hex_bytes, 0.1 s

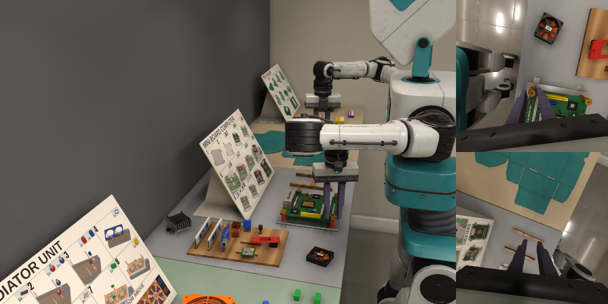R 341 553 1587, 0 100 0, 100 0 -9, 26. L 303 670 1188, 0 100 0, -100 0 0, 27. Base. Camera 722, -1 36 93, 100 3 0

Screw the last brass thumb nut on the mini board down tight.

800800800800800800CBE8077F87FD80B806533CA5800800800
